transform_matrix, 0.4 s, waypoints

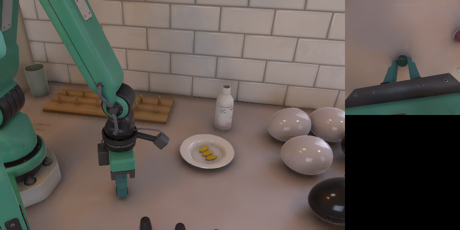R 184 -155 22, -5 4 -100, -33 -94 -2, 27. Camera 5 -649 534, 45 71 -54, 84 -54 0
matrix: 0.943 -0.330 -0.053 0.184 -0.328 -0.944 0.045 -0.155 -0.065 -0.025 -0.998 0.022; gripper: 0.027

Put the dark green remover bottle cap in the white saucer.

matrix: 0.943 -0.329 -0.053 0.189 -0.327 -0.944 0.044 -0.154 -0.065 -0.024 -0.998 0.038; gripper: 0.021
